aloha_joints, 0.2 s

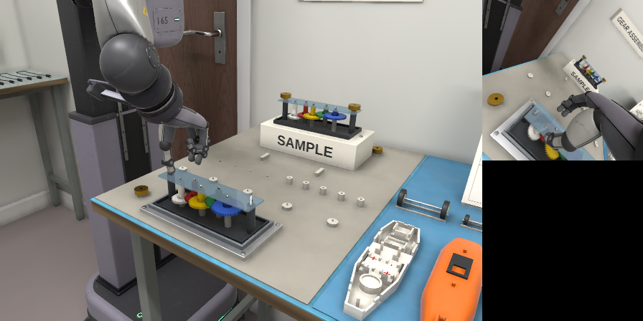R joints 127 22 -17 96 -141 58 34, 408 -254 93, -7 2 -100, 2 100 2, 40, tips 13 14 104, 20 65 105, 5 66 105, -8 34 55. Torso joints 790. Base. Camera 822 -649 342, -55 73 -40, 80 60 0
[2.215, 0.389, -0.302, 1.676, -2.454, 1.009, 0.591, 0.49, 0.013, 0.014, 0.104, 0.020, 0.065, 0.105, 0.005, 0.066, 0.105, -0.008, 0.034, 0.055, 0.790, 0.000, 0.000, 0.000]

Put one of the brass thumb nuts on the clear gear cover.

[2.353, 0.483, -0.387, 1.942, -2.485, 0.848, 0.410, 0.45, 0.013, 0.017, 0.104, 0.020, 0.063, 0.105, 0.005, 0.064, 0.105, -0.008, 0.034, 0.055, 0.791, 0.000, 0.000, 0.000]
